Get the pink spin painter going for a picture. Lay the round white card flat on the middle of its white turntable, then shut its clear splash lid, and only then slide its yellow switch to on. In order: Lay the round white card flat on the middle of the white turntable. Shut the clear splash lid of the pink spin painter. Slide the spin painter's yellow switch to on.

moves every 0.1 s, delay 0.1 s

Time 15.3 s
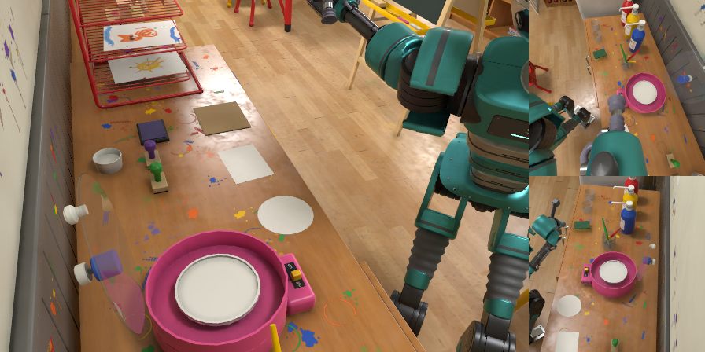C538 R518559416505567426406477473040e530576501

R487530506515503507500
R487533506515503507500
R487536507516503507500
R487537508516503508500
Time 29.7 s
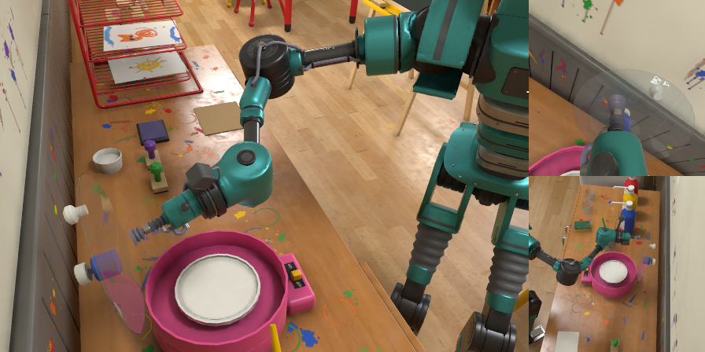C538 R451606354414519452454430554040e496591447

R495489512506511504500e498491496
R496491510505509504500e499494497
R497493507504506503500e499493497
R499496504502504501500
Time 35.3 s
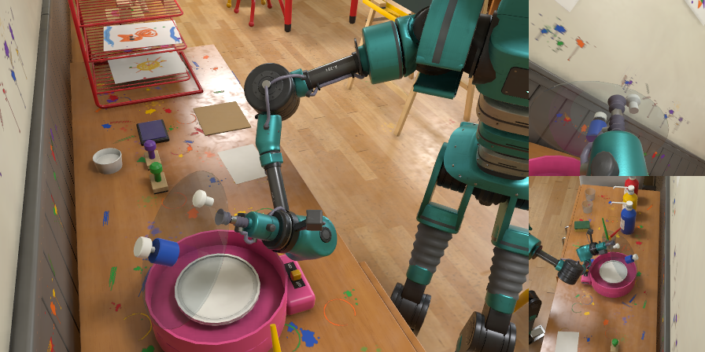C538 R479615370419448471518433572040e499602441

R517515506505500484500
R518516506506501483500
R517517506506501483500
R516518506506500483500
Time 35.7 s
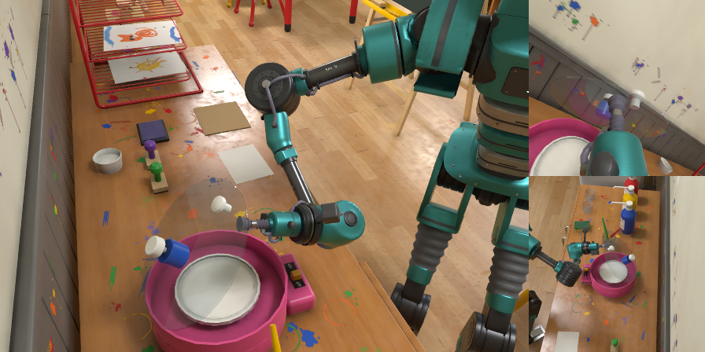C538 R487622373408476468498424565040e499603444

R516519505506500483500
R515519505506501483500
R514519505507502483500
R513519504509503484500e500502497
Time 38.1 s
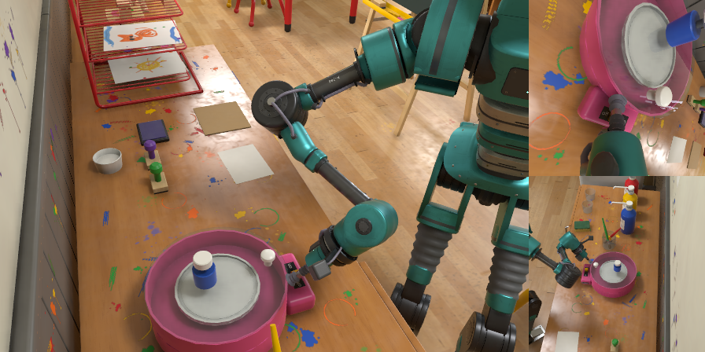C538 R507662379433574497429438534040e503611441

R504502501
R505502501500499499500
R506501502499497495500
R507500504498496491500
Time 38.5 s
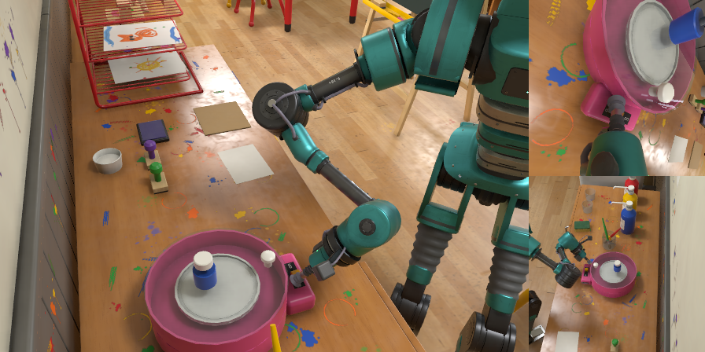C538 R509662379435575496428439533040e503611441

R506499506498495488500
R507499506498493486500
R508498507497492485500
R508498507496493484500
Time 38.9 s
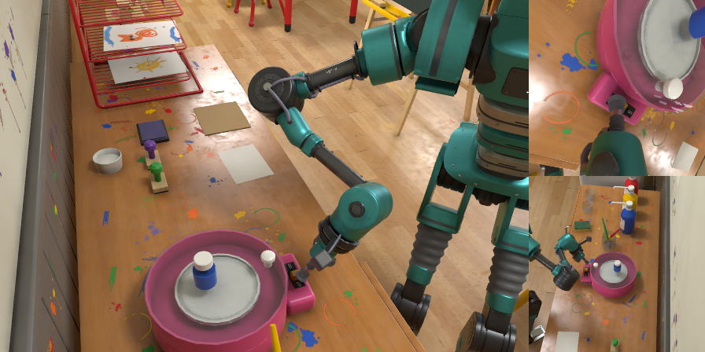C538 R512662381450586488415455528040e501607447

R507498507497493485500
R506498506497494487500
R505499505498495488500
R505499504498495490500
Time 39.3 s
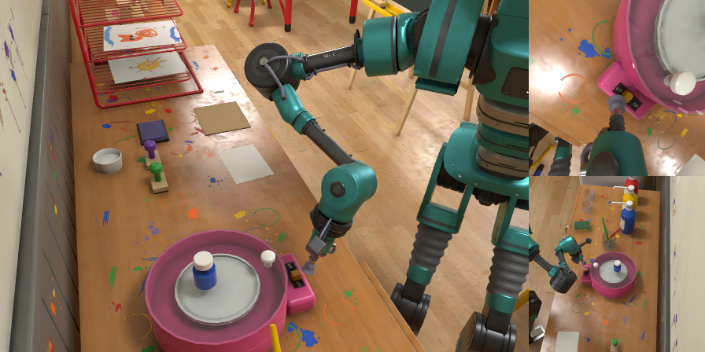C538 R515661384471594480405475521040e499599455

R503499502499497494500
hold
R499500500500500500500
hold
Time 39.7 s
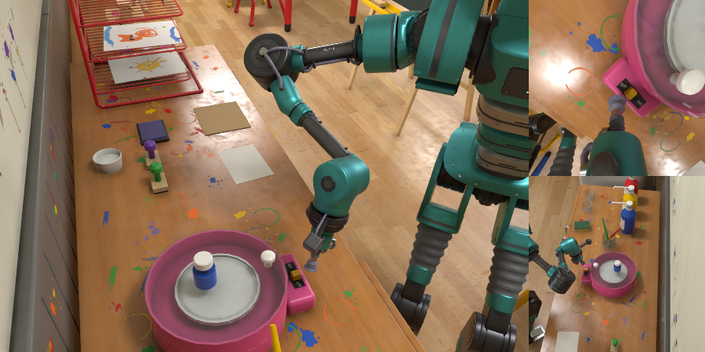C538 R516661385479595478403483518040e499595458

hold
R498502501502500498500
R495504502505500495500
R492505503508500493500
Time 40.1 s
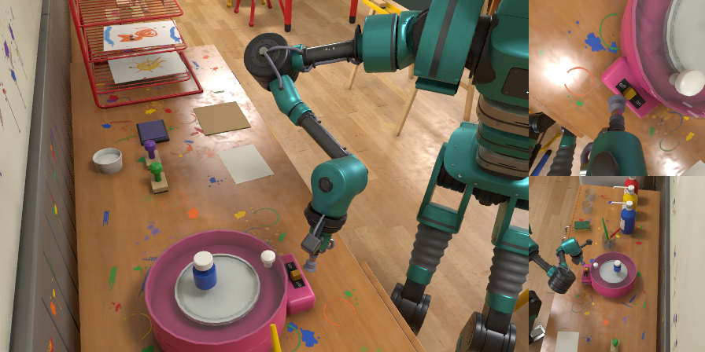C538 R515662385481596480403484517040e499595459

R491506503510500491500
R490507503511500490500
R491507503510500490500
R494508503507500493500
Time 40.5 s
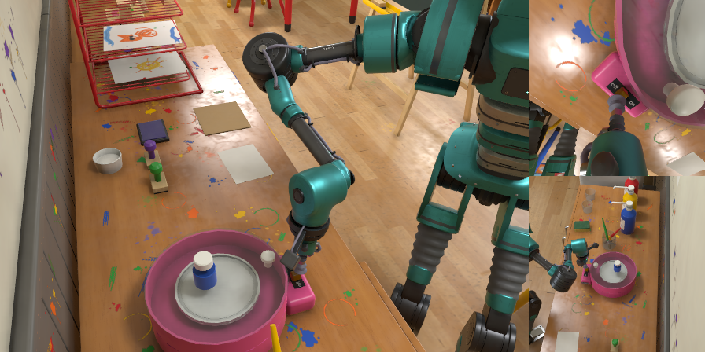C538 R511664387494600495401495516040e498594456

R496509501504500496500
R498511501502500498500
R499512501
R499510503
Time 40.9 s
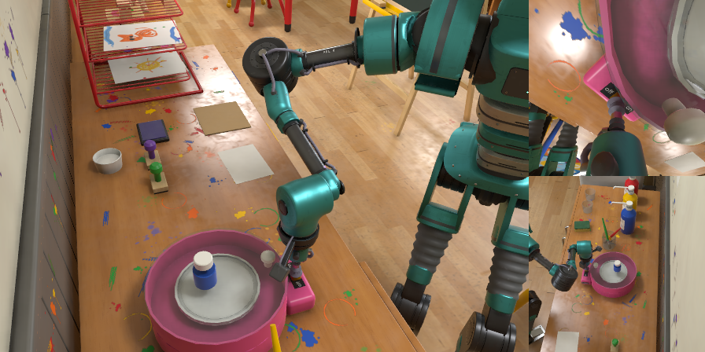C538 R510669387500600500401500516040e498596454

R498507505
R497506508
R497506510
R497506510
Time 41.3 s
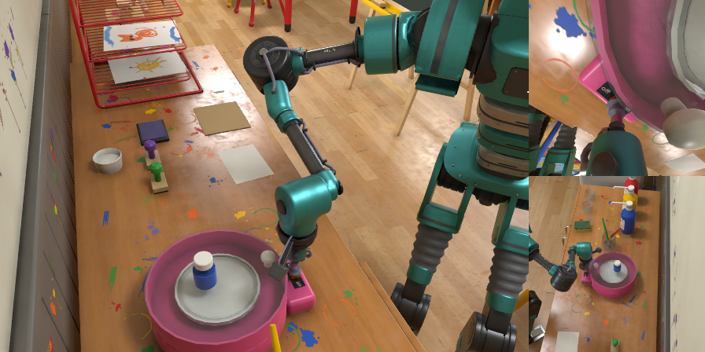C538 R509669389500600500401500516040e498596455

R497506509
R498506506
hold
hold
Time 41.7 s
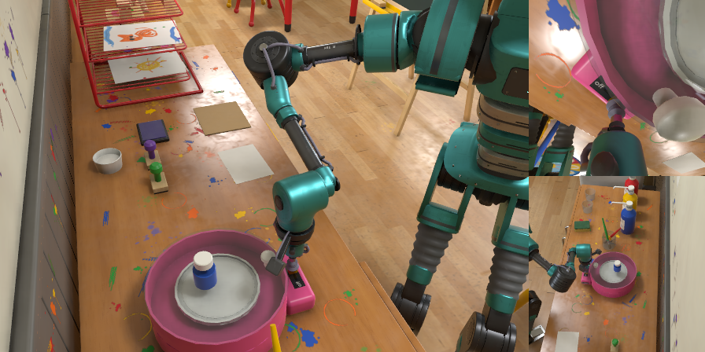C538 R508669391500600499401500516040e498594457

R500506503
hold
hold
R500504503
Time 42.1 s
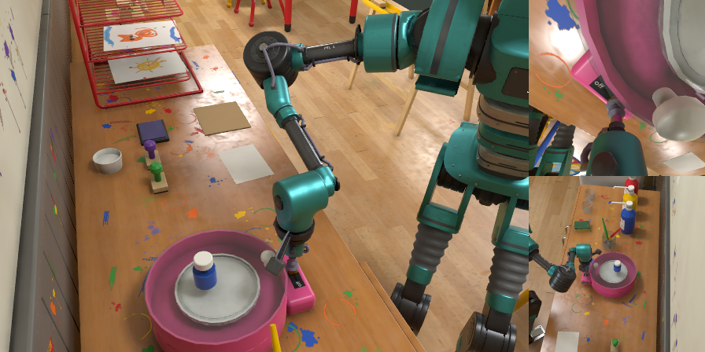C538 R508669391500600500401500516040e498594457

R500495503
R501483501
R503468494497500502500
R506458485495500504500
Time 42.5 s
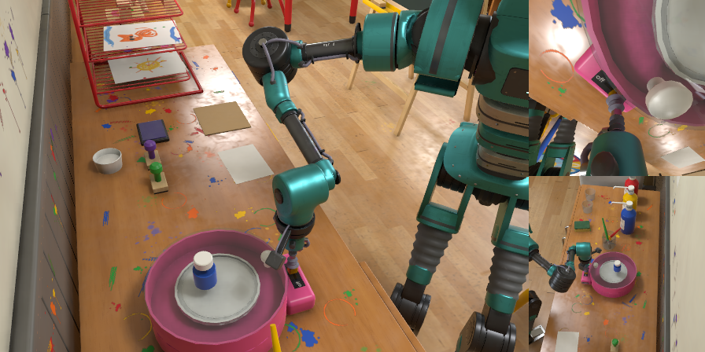C538 R509664391500600500401500516040e498592458

R509454478493500506500
R511455474491500508500
R512457472490500508500e497498486
R511461474491500507500e497499483
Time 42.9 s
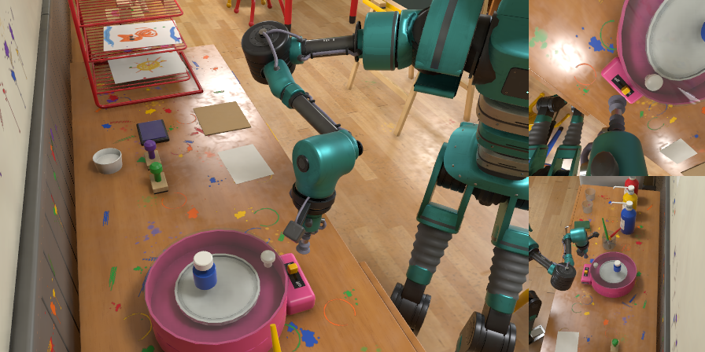C538 R513642380489598486402491516040e497589456

R508470480494500505500e497499486
R505480487496500503500e499501488
R503490493497500502500
R501497498
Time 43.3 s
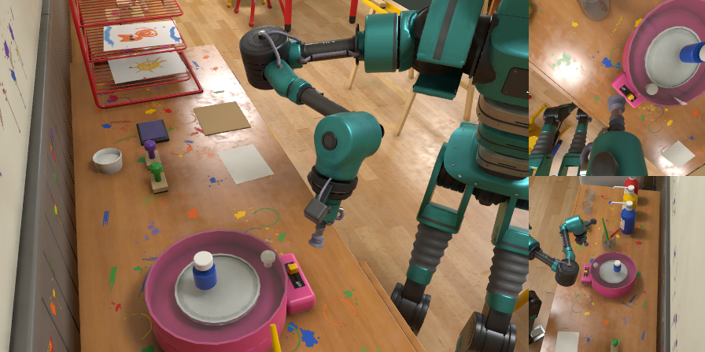C538 R516632374483596479402487517040e496589451

R500500500500500500500
hold
hold
hold
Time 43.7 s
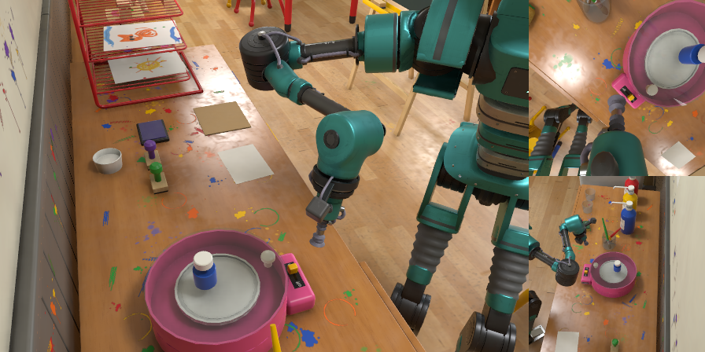C538 R516632374483596478402486517040e496589451

hold
hold
hold
hold
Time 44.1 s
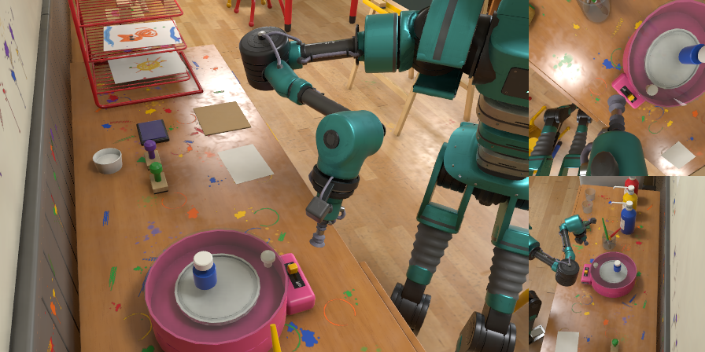C538 R516632374483596478402486517040e496589451

hold
hold
hold
hold
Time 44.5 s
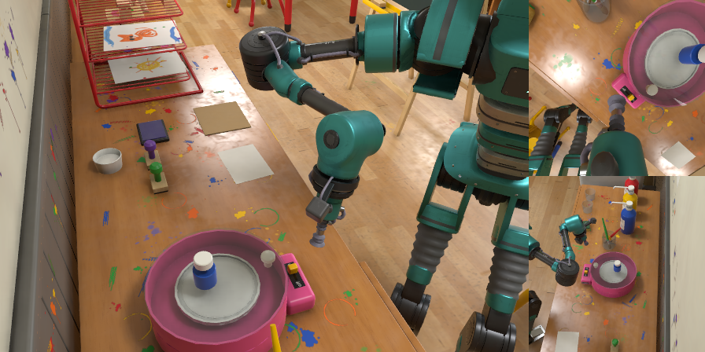C538 R516632374483596478402486517040e496589451

hold
hold
hold
hold
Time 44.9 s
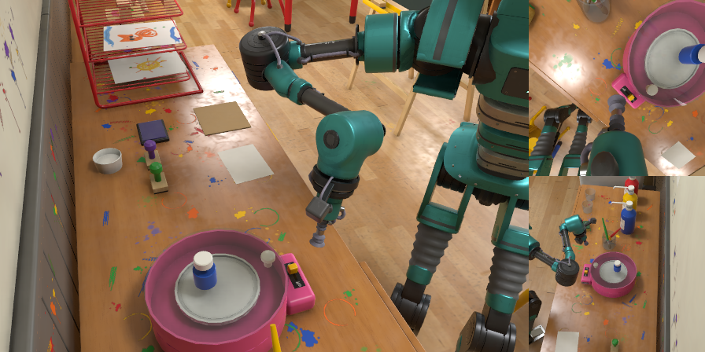C538 R516632374483596478402486517040e496589451

hold
hold
hold
hold
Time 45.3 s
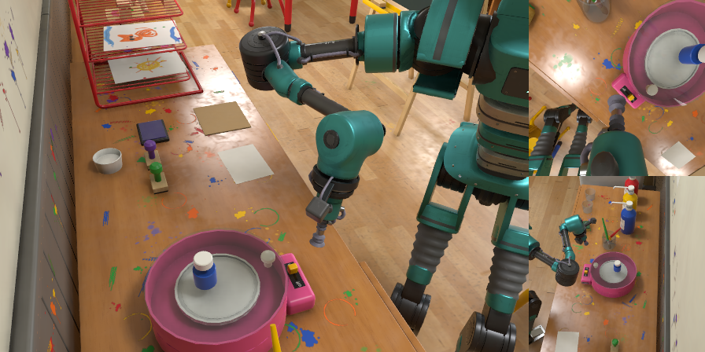C538 R516632374483596478402486517040e496589451

done
